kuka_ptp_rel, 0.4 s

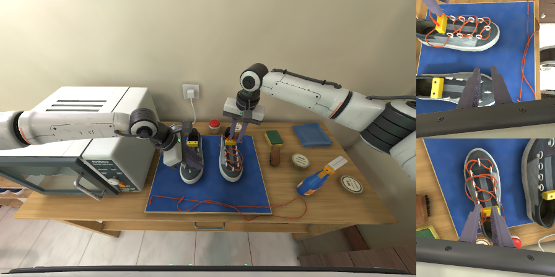R joints 81 25 -84 78 81 -86 -108, 544 -110 163, 4 6 -100, 34 94 7, 22. L joints 84 40 -102 110 -96 48 -11, 440 36 140, 11 -47 -87, -98 -18 -3, 22. Torso joints 363. Base. Head 0 49. Camera 148 0 610, 66 0 -75, 0 -100 0

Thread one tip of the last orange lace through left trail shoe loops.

R: PTP_REL {A1 -2.51, A2 6.26, A3 3.81, A4 12.63, A5 -0.04, A6 0.90, A7 30.54}
L: PTP_REL {A1 2.44, A2 -4.41, A3 -3.54, A4 2.70, A5 0.19, A6 14.35, A7 25.48}
